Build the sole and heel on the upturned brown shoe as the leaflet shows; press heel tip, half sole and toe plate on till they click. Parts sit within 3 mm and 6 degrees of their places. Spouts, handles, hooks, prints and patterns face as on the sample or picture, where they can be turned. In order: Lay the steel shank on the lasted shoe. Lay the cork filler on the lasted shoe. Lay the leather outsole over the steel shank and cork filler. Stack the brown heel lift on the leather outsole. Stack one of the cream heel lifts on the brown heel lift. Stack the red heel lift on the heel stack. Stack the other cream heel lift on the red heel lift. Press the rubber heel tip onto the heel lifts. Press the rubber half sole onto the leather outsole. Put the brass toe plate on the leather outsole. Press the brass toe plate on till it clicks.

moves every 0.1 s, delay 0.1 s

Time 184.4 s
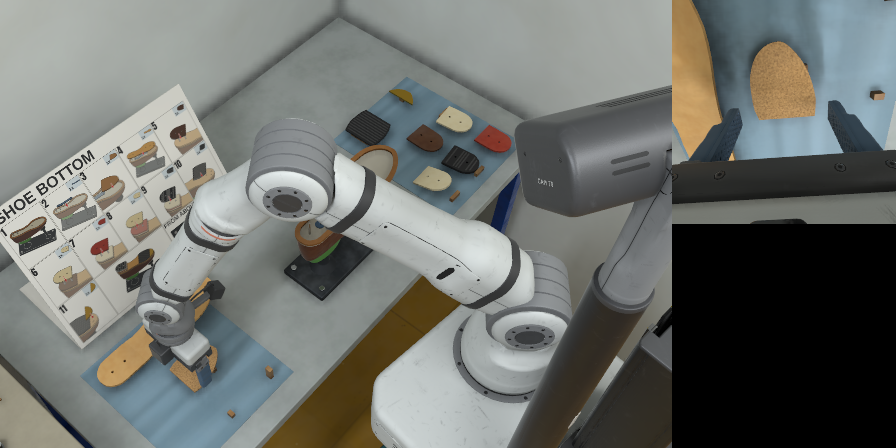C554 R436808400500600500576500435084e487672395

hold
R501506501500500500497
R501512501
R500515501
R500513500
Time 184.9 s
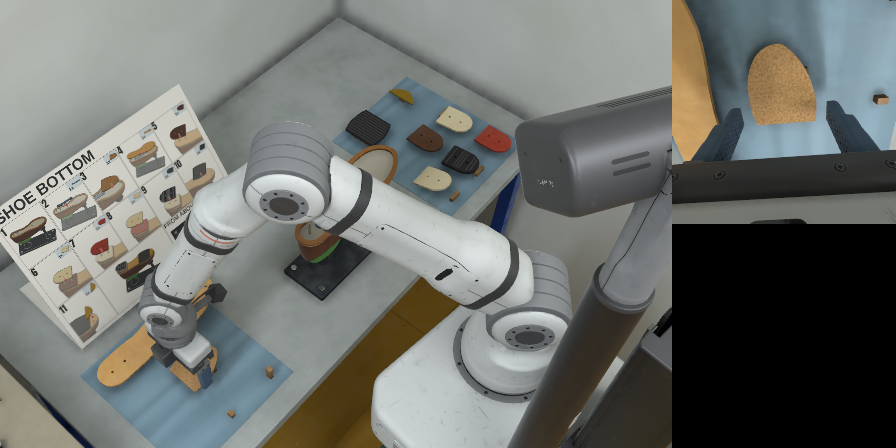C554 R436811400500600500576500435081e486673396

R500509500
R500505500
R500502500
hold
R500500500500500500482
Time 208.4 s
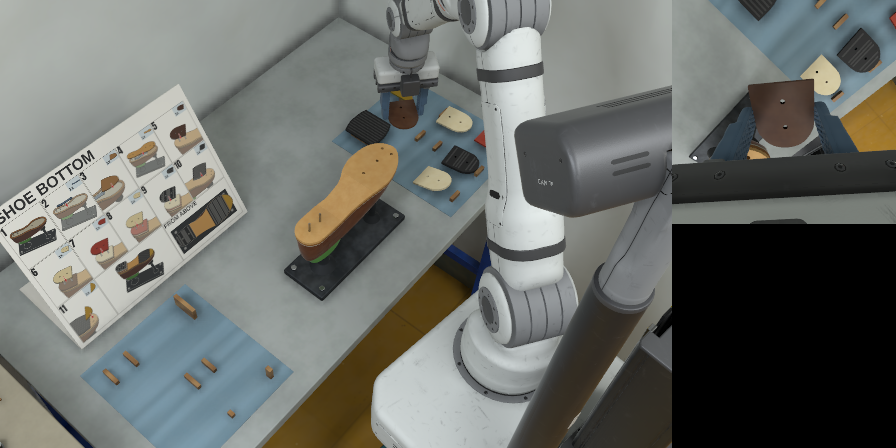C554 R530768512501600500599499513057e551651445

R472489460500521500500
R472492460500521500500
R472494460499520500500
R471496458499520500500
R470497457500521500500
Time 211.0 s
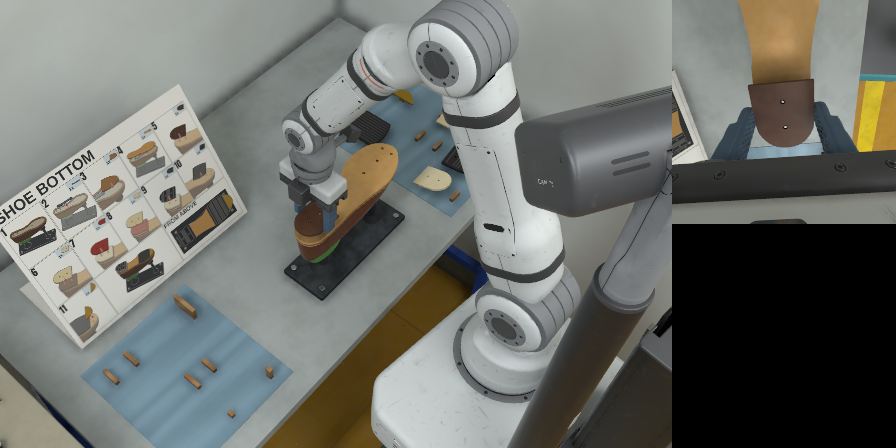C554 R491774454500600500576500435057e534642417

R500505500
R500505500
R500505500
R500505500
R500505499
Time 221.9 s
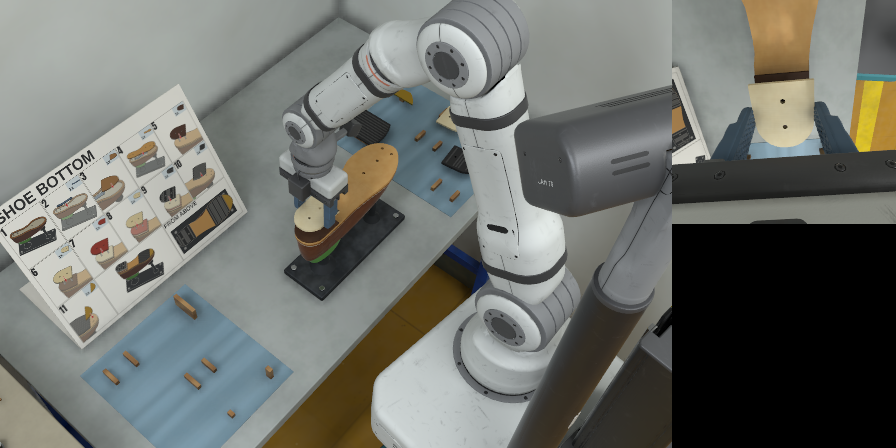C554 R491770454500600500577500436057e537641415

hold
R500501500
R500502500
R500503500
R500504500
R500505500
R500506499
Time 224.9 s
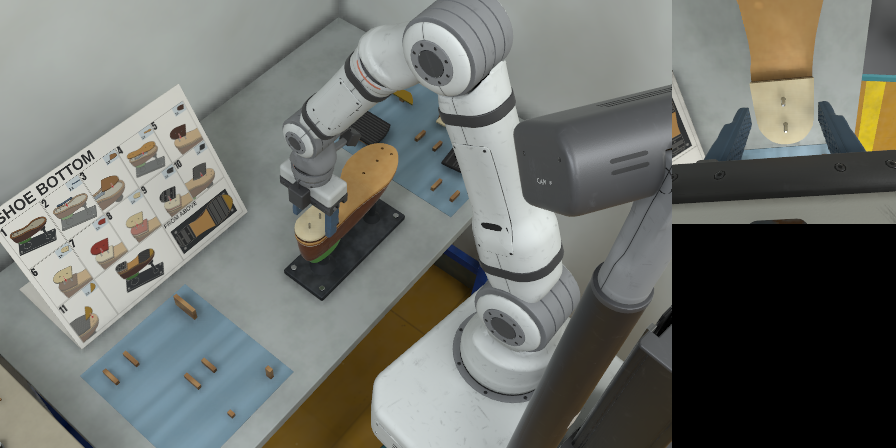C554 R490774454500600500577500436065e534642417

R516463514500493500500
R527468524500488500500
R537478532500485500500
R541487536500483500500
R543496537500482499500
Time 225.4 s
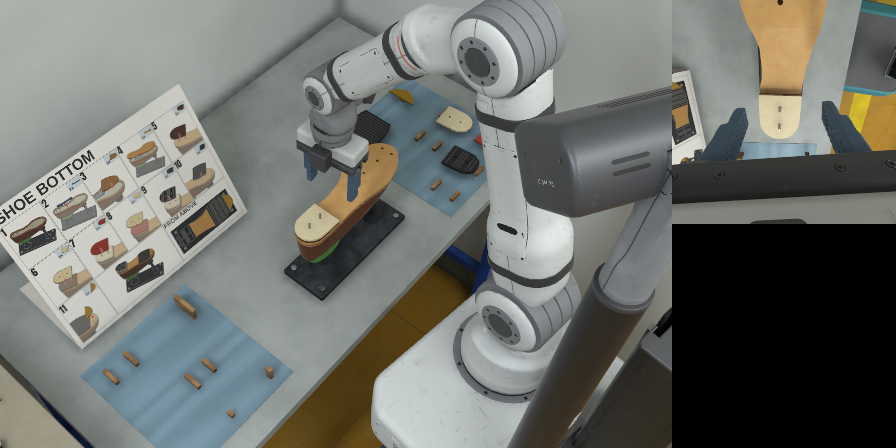C554 R500759463499600500585500447072e546637412

R543501538500481499500
R543505538500481499500
R542507537500480500500
R541510536501480500500
R540512536501480499500
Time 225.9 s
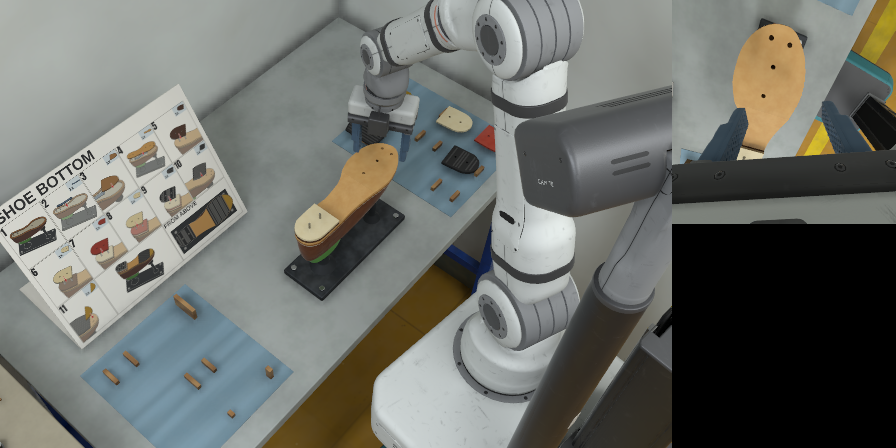C554 R521759481500600499597500478072e552638420

R540514535501480499500
R539514535500480500500
R538515534500481500500
R538517533500481499500
R538518533501480499500
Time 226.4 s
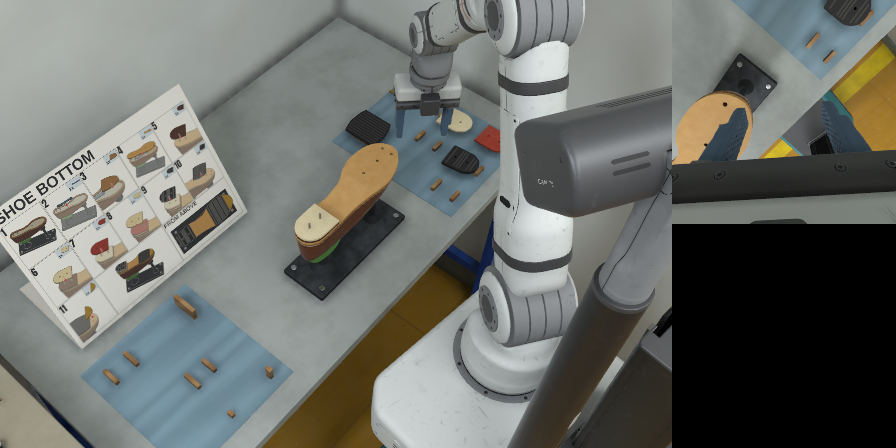C554 R541765499499600499599501512072e557643433

R538519533501480500500
R538521534501480500500
R538523534500481500500
R538524534500481499500
R538526533500481500500
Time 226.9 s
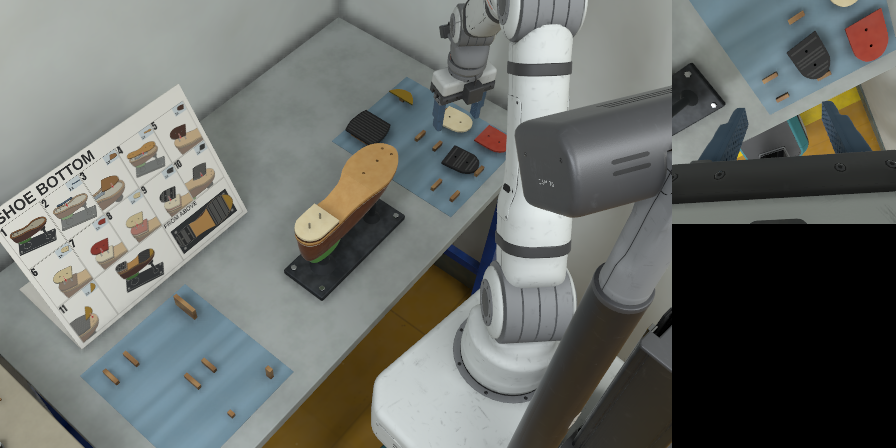C554 R560775517500600500589500545072e564653450

R537529532501481500500
R536532531501482500500
R534535530501484499500
R531537527500486499500
R525540522500490500500
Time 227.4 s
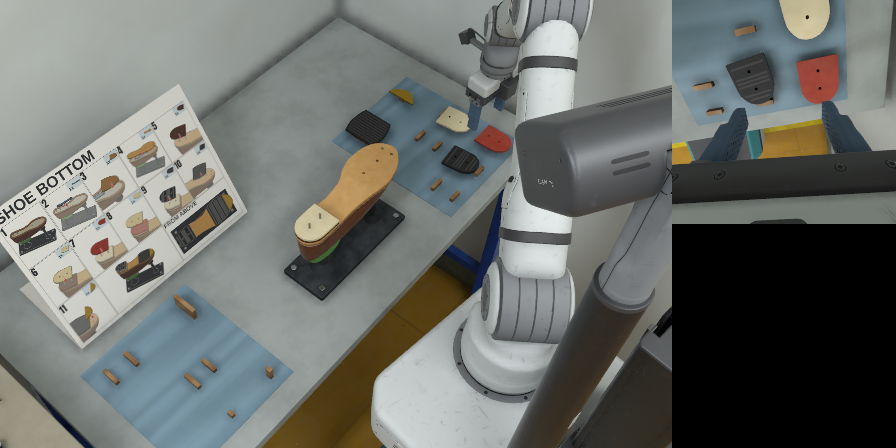C554 R578790533500600500571500571072e573668466

R518539516
R509531508501499500500
R503520503
R500509500
hold
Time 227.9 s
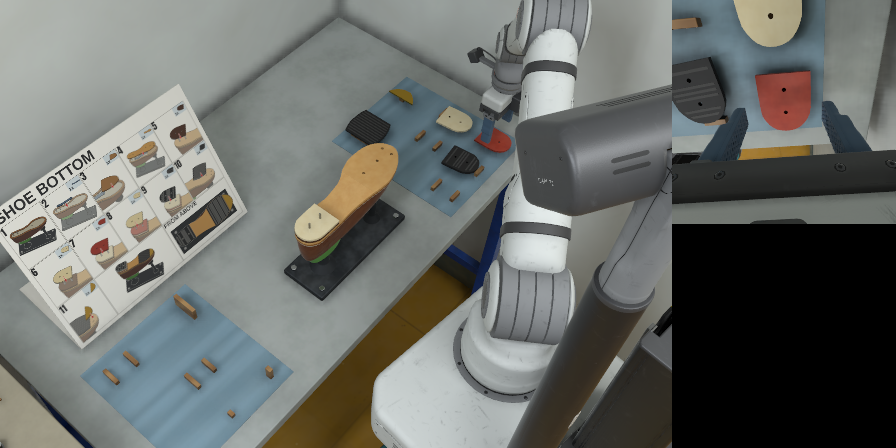C554 R586807540500600500564500577072e578683475

hold
hold
hold
R500506500
R501513500
R501516500
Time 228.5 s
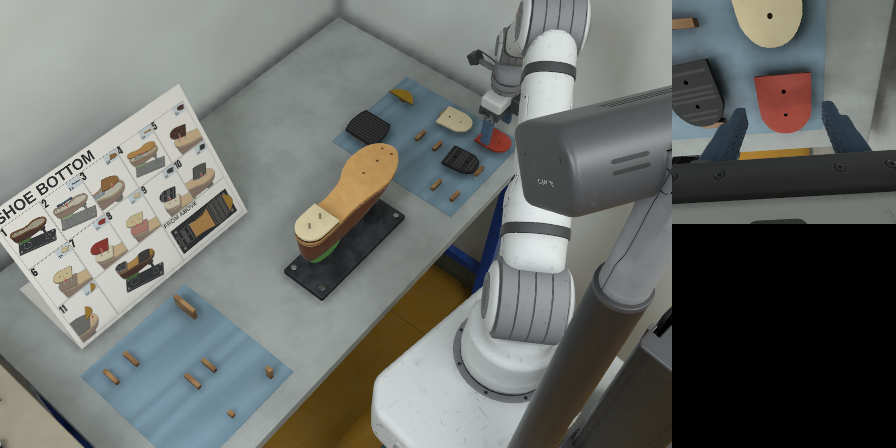C554 R586808540500600500564500577072e578684476

R501513500
R500508500
R500505500
hold
hold
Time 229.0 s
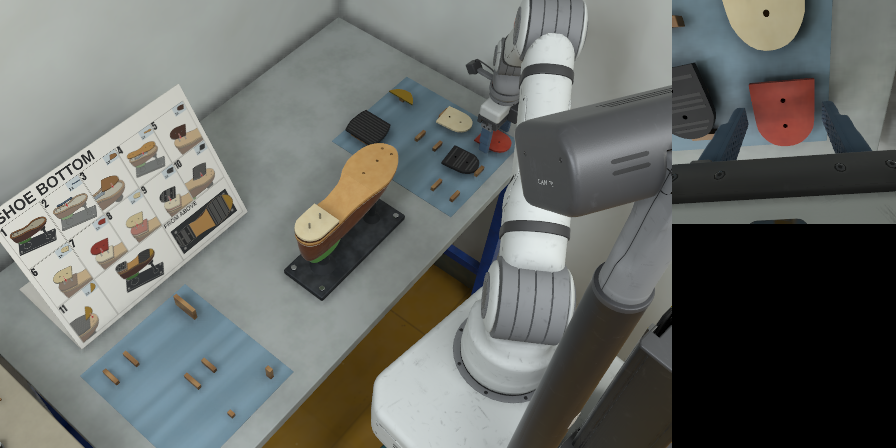C554 R586814540500600500564500577072e578687478

R500499500500500500478
hold
R500500500
hold
hold
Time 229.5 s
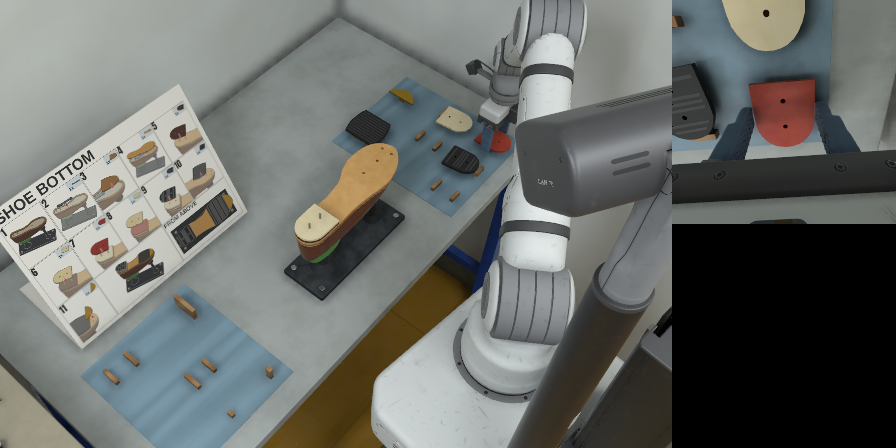C554 R586814540500600500564500577058e578688478

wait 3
R500494500
R500485500500501500500
R498470498500503500500
R495459495500506500500
R488451490500510500500
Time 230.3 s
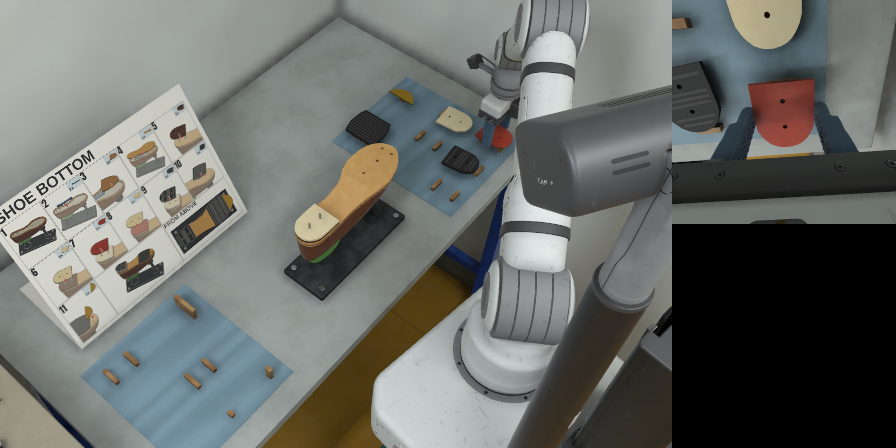C554 R586809540500600500566500576057e578684476

R481449484500514500500
R474453477500517500500
R469458472499519500500
R465464469499520500500
R462469468499520500500
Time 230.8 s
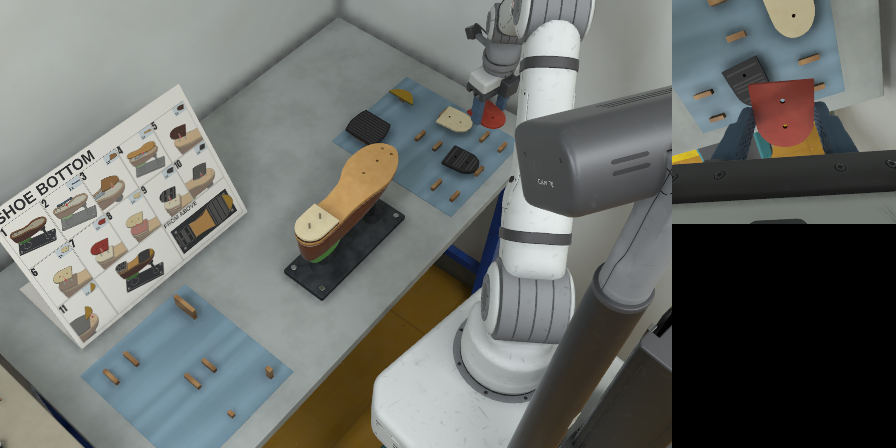C554 R576785531500600501582499557057e572664462

R461474466500520500500
R461478466500520500500
R461482466500520500500
R461484466499520501500
R461486465499520501500
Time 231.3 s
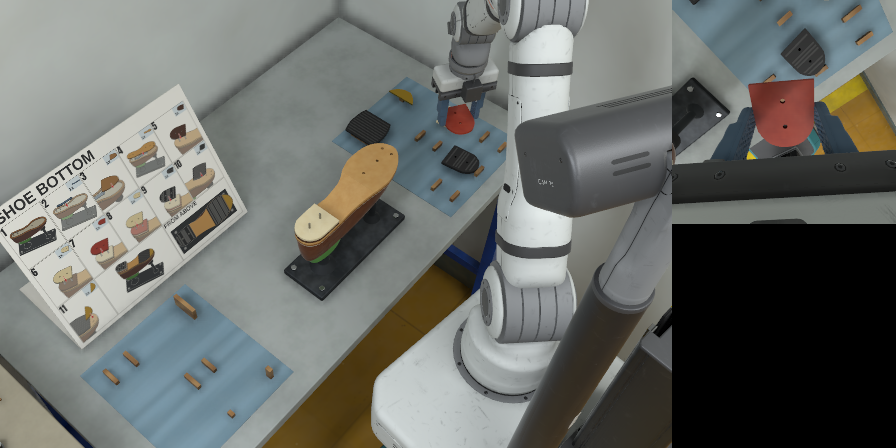C554 R557772514501600501597499525057e562650446

R460488465500520500500
R459490465500520500500
R459491465500520500500
R459492464499521501500
R459494463499521501500
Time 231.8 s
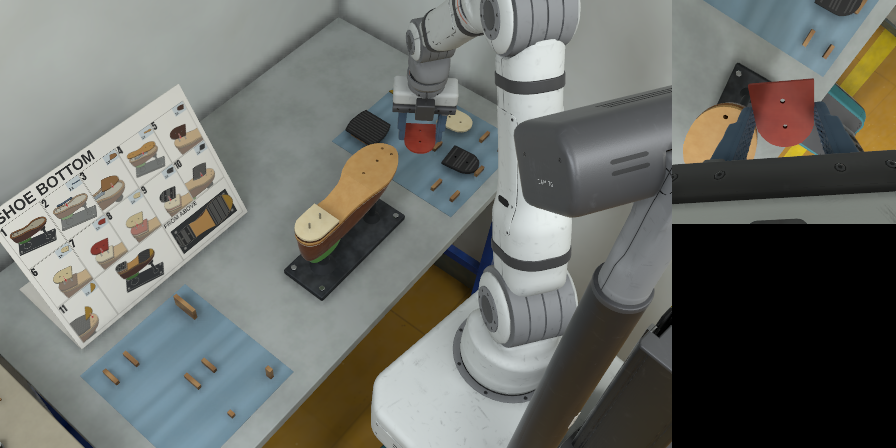C554 R537767496501600500600499490057e555643432

R457495462500520501500
R456496462500520500500
R456497461500520500500
R456500461499519500500
R455501462500518501500
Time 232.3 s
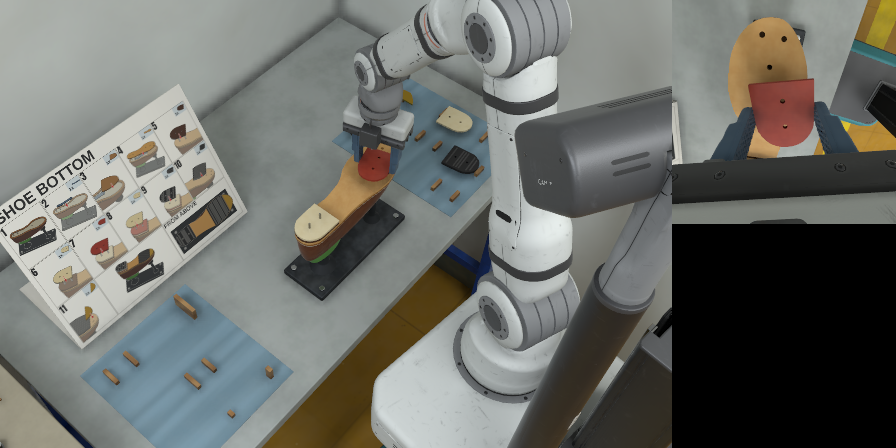C554 R516764476501600500590499456057e548639420

R455503462500516501500
R458505464500511501500
R463508468499506501500
R474509477499503501500
R484508487
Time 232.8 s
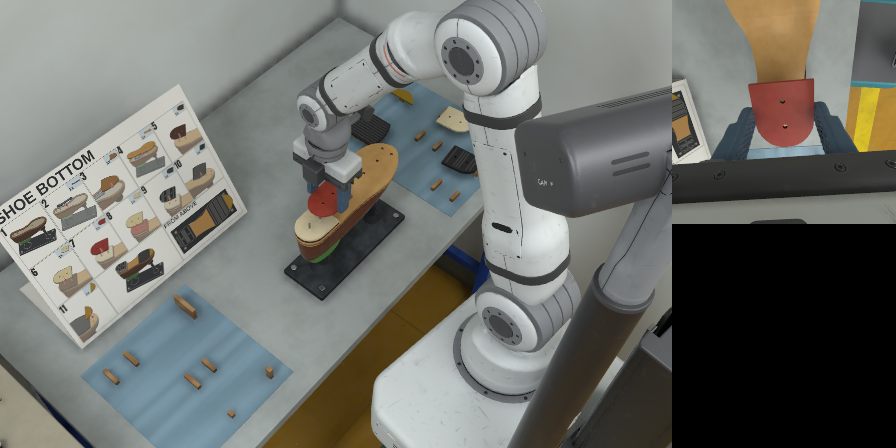C554 R495766457500600500577500437057e540639414

R493505495
hold
hold
hold
R500501500
R500502500
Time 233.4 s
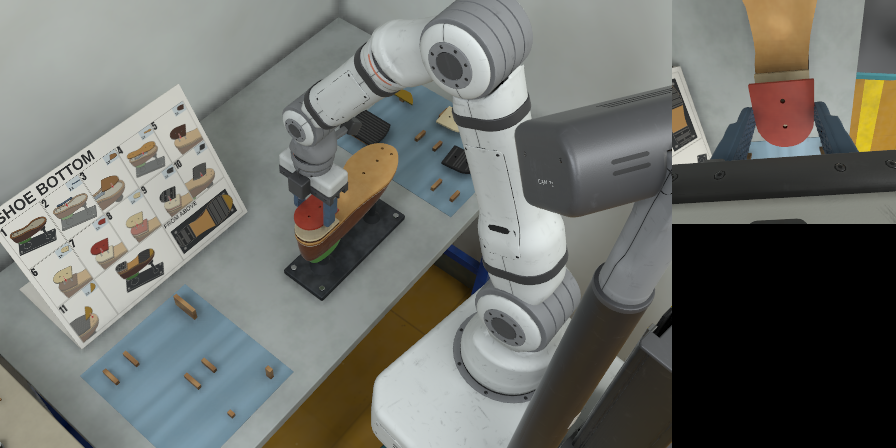C554 R491768454500600500577500436057e537640414

R500504500
R500504500
R500505500
R500505500
R500505500
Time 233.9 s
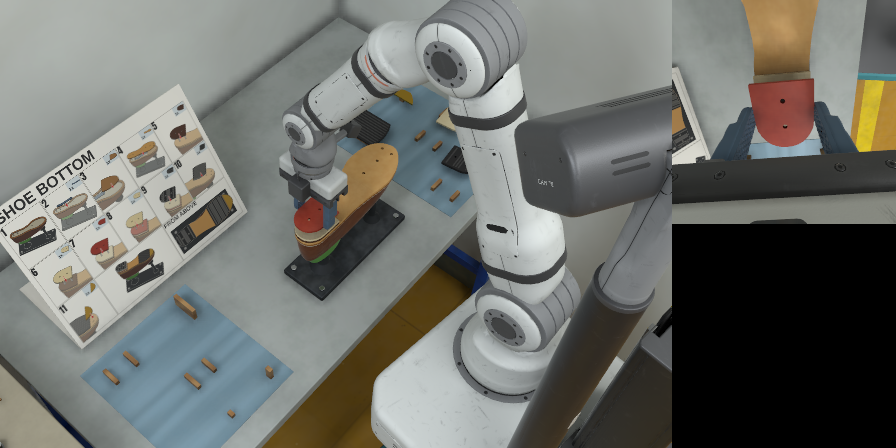C554 R490771454500600500577500436057e536641415

R500505500
R500505499
R500505499
R500505500
R500505500
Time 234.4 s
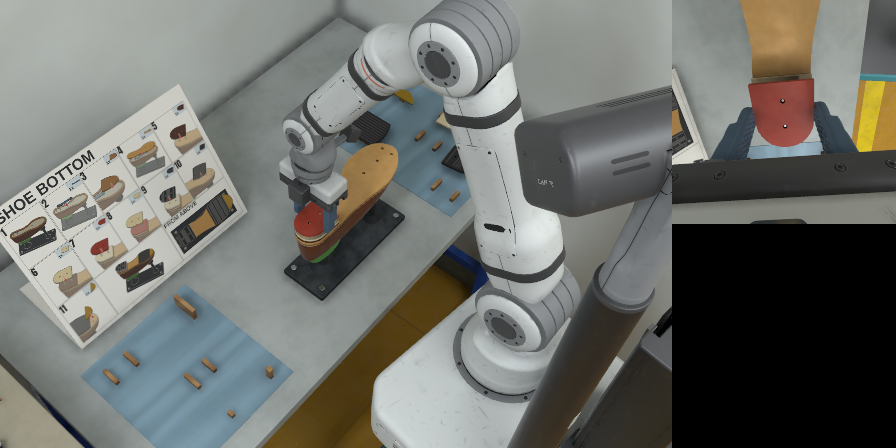C554 R490773454500600500577500436057e535642416

R500505500
R501505500
R501504500
R500502500
hold
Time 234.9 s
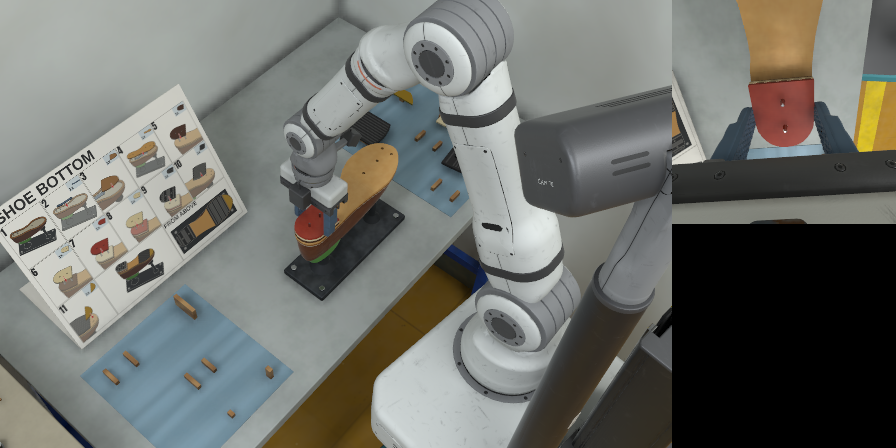C554 R491775454500600500577500436057e533643418

hold
R500501500500500499510
R500501500500500499508
hold
hold
hold
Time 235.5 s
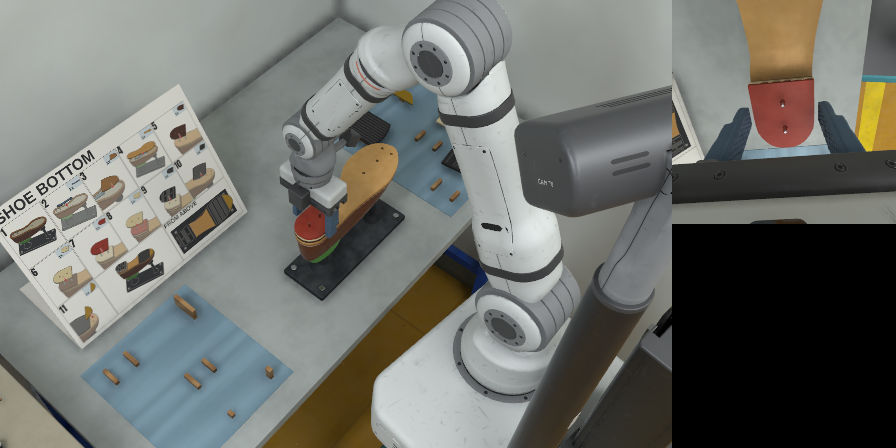C554 R490776454500600500577500436065e533643418

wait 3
R500493500
R501486500500500500507
R503473503500498500500
R506465508500496500500
R515464520500491500500
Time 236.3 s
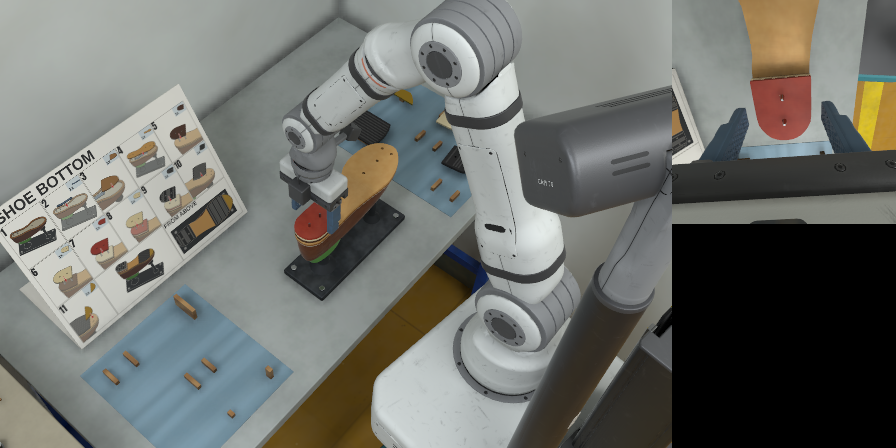C554 R491770454500600500577500436072e536641415

R524471531500486500500
R531483540500483500500
R533492544500481500500
R534500544500481500500
R533505543500480500500
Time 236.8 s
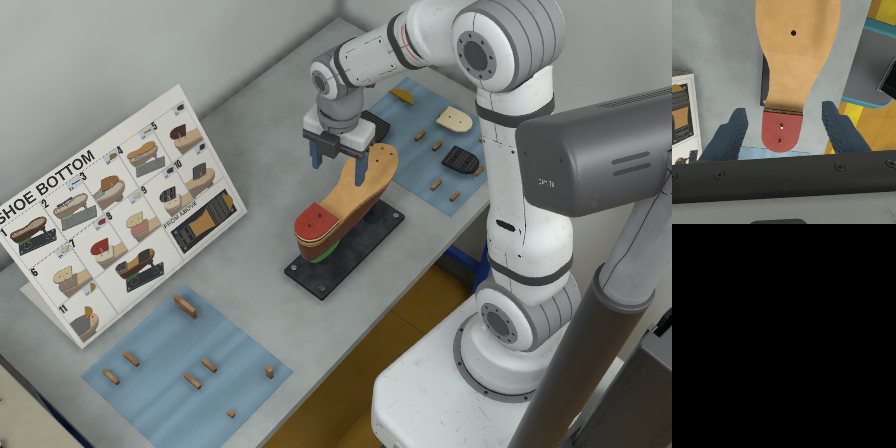C554 R503758470500600500590500456072e546638415

R532509541500480499500
R531511540500480499500
R530512539501480500500
R530513538501480500500
R529514537501480500500
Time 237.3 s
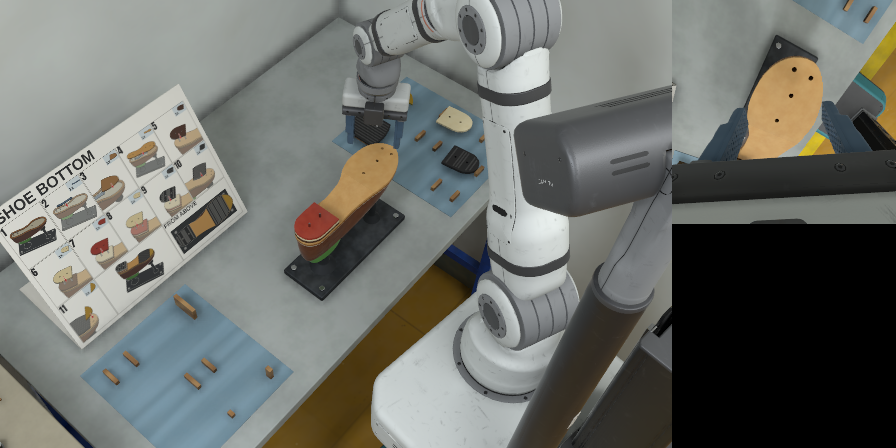C554 R518762491500600499599500490072e548642428

R528515537500480499500
R528516537500481499500
R529517537500481500500
R528518536501480500500
R528519536501480500500
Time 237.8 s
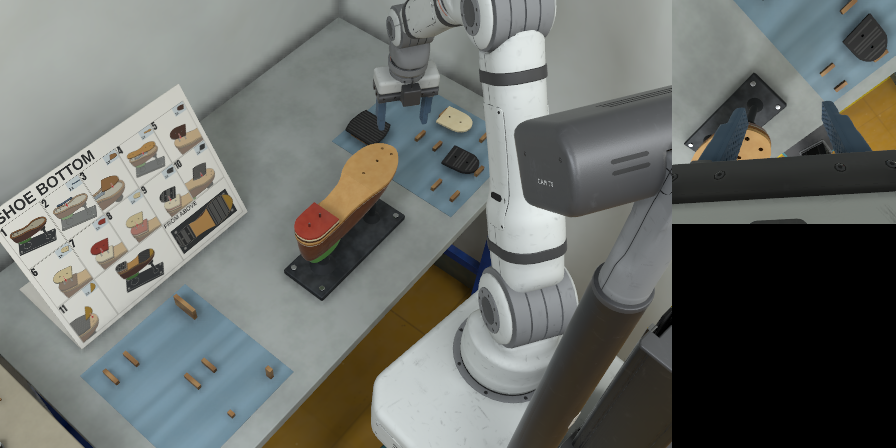C554 R532770510500600499597500524072e551650443

R528520536501480500500
R529521537500480500500
R529523537500480500500
R529524538500481500500
R529527538501481500500
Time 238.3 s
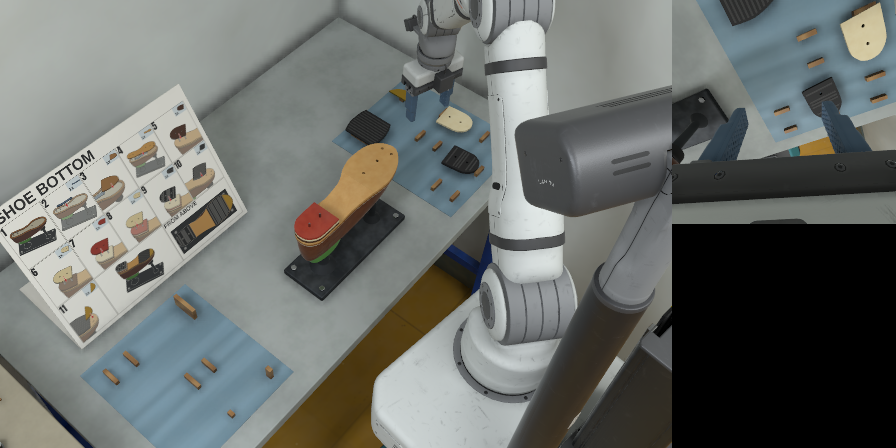C554 R547780529500600499583500556072e557662459

R530529538501481500500
R529532537501481500500
R528534536501483500500
R524536531501489499500
R518535524
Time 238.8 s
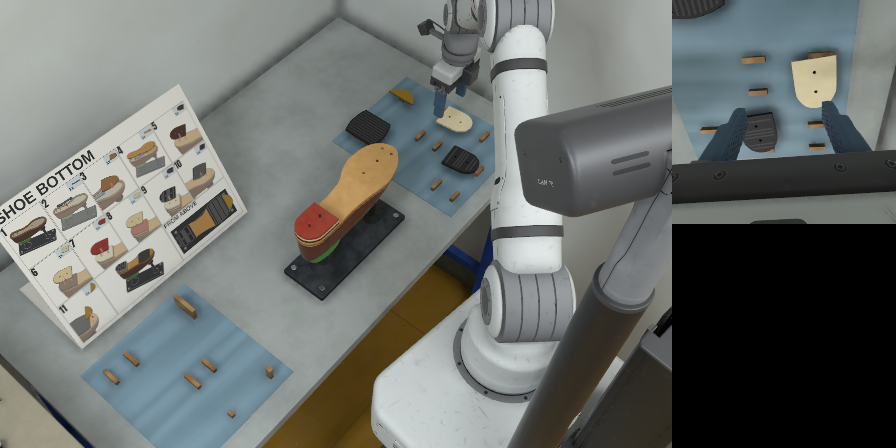C554 R561795548500600500561500580072e564680474

R510528514
R504519506500500500500
R501509501
hold
hold
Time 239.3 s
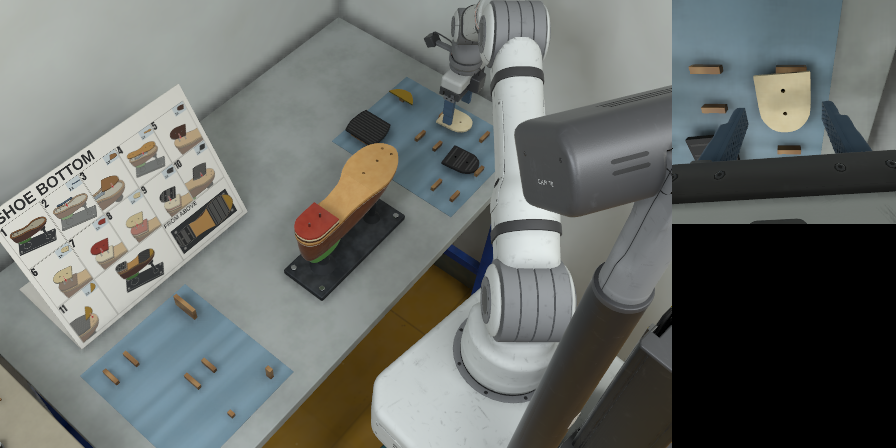C554 R566808555500600500557500582072e567693481

hold
hold
R500506500
R500512500
R500515500
R500513500
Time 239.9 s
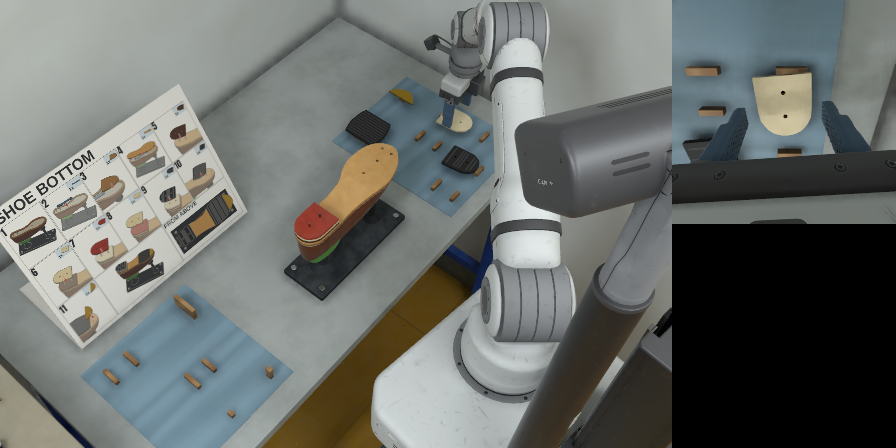C554 R566810555500600500557500582072e567694482

R500509500
R500505500
R500502500
hold
R500500500500500500478
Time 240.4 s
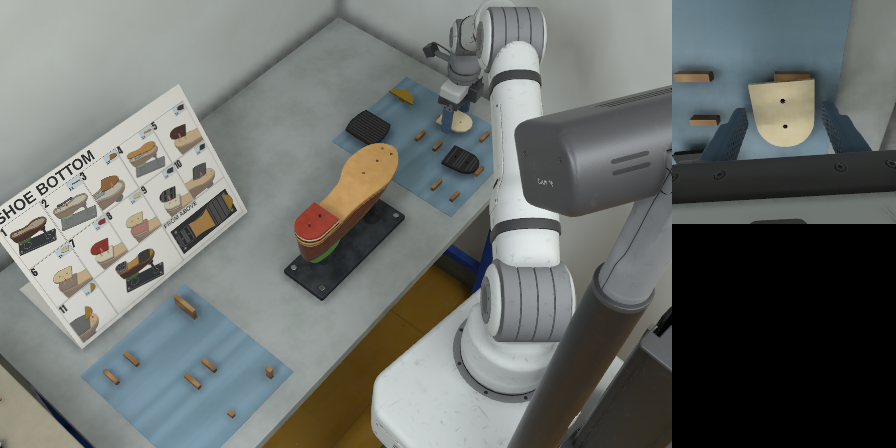C554 R566814555500600500557500582072e567697483

hold
hold
hold
hold
hold
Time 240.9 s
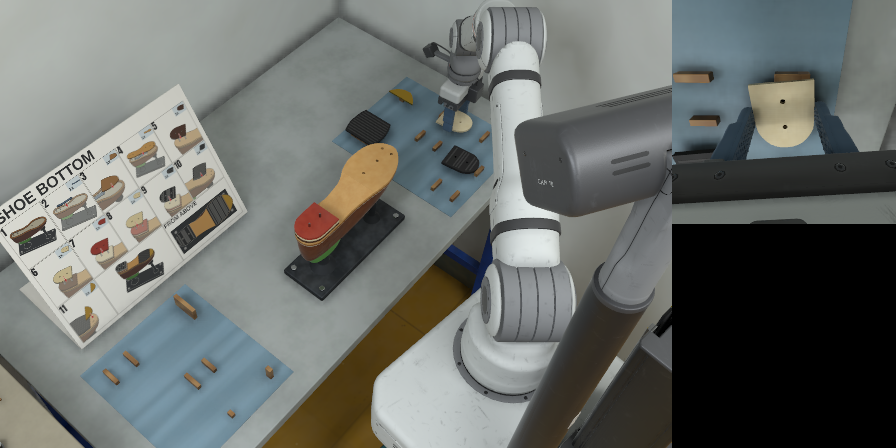C554 R566814555500600500557500582057e567697483

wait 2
R500493500
R500484499500501500500
R498469498501503500500
R495457494500507500500
R490449487500512500500
R485448479500516500500
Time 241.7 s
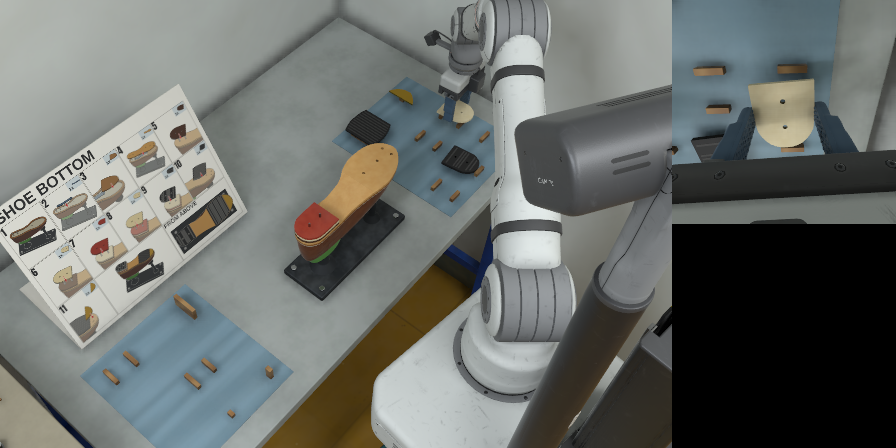C554 R565804554500600501561499579057e566689479

R479452473500519500500
R475457468499520500500
R472464464499521500500
R471469462499521500500
R470475461500520500500
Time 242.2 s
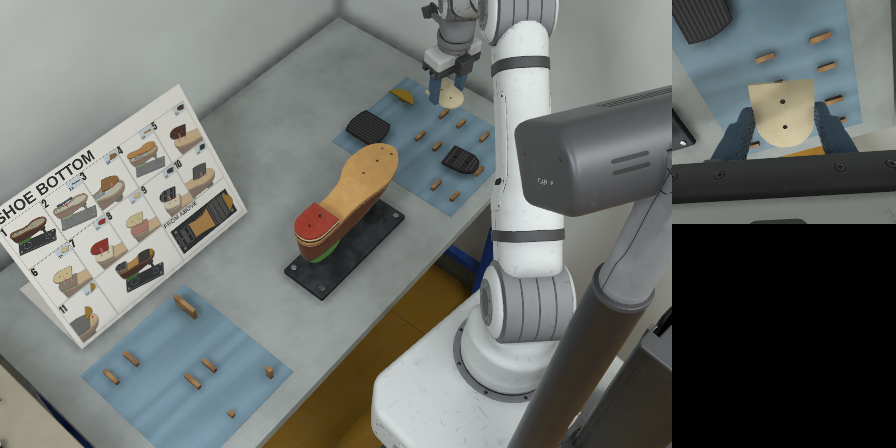C554 R555781540501600500583499556057e561667465

R470479462500520500500
R470482461499521500500
R470483461499521501500
R470486460500520501500
R469488460500520500500
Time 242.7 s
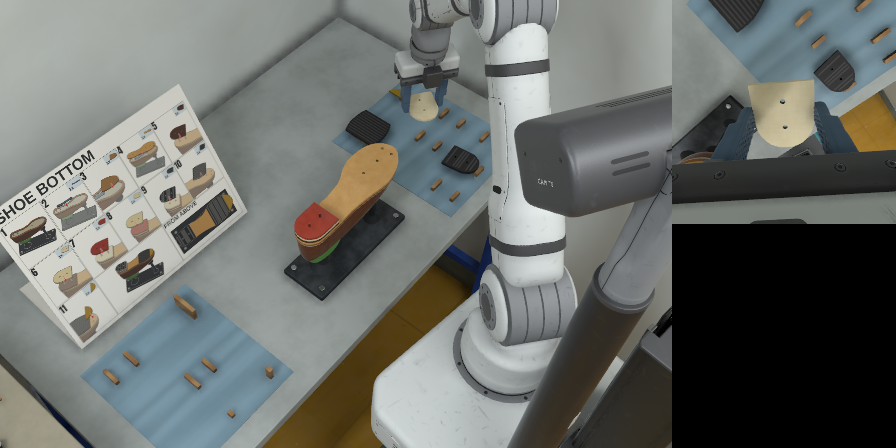C554 R540770520501600500597499522057e554653449

R469489460499521500500
R469490460499521500500
R469492459500521500500
R467494458500521500500
R466495457500521501500
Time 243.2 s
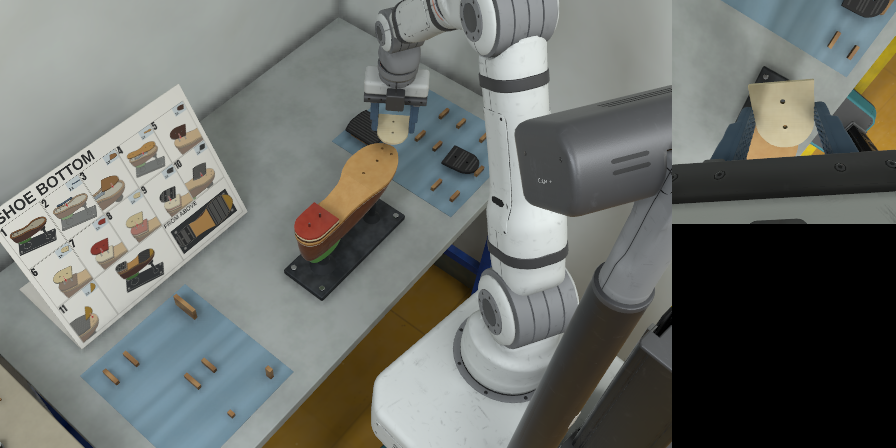C554 R525765499501600500599499486057e549645434

R466496456500520501500
R466497455500520500500
R464498453499520500500
R463501453499520501500
R463502453500518501500
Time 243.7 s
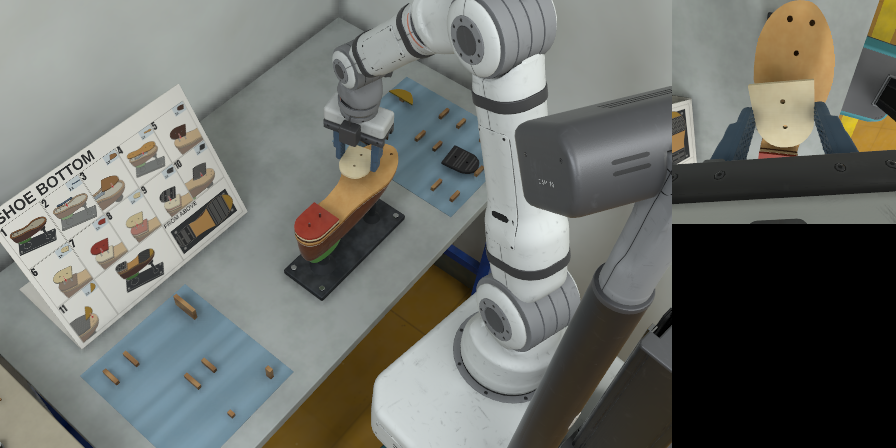C554 R508763476501600500588499453057e545640421

R466505455500513500500
R469507460499508500500
R478509472
R487509483
R495505493
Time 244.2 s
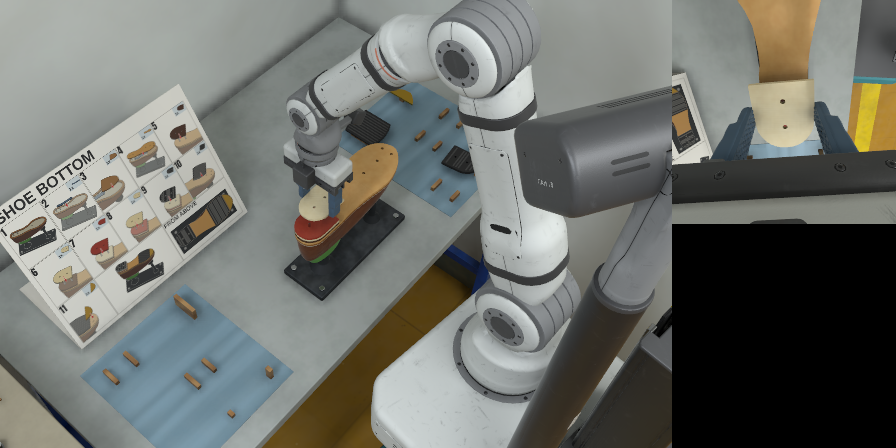C554 R492766456501600500577499436057e539640414

R498502498
hold
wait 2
R500500500
R500502500
R500503500
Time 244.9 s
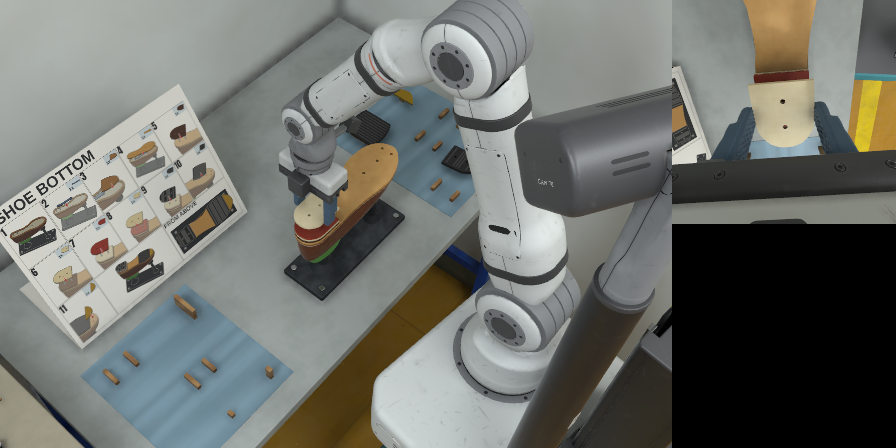C554 R491768454500600500577499436057e538640414

R500504500
R500505500
R500505500
R500505500
R500505500
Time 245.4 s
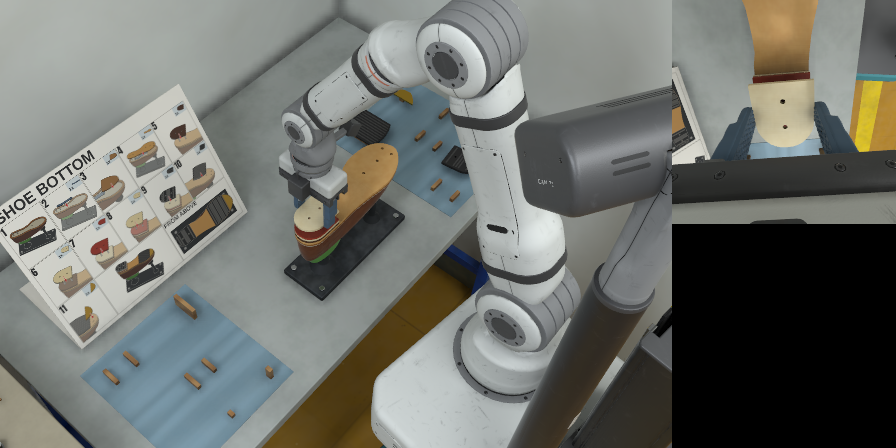C554 R491770454500600499577499436057e536641415

R500505500
R500505500
R500505500
R500505499
R500505500
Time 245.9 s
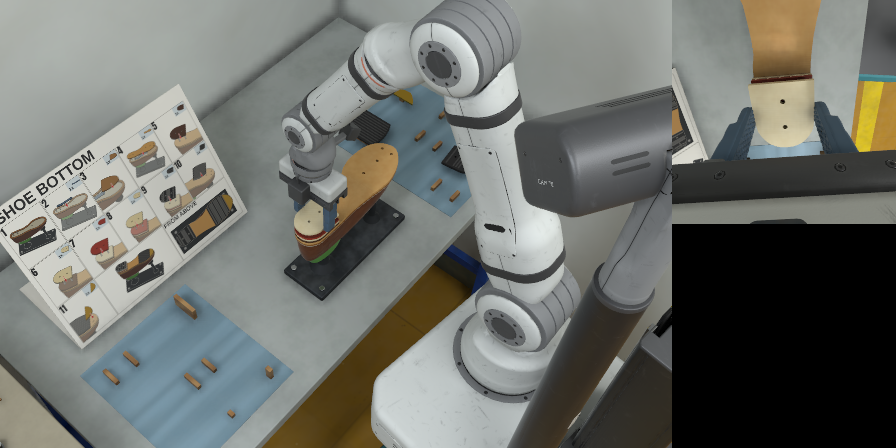C554 R490773454500600500577499436057e535642416

R500505500
R500504500
hold
hold
R500501500500501500510
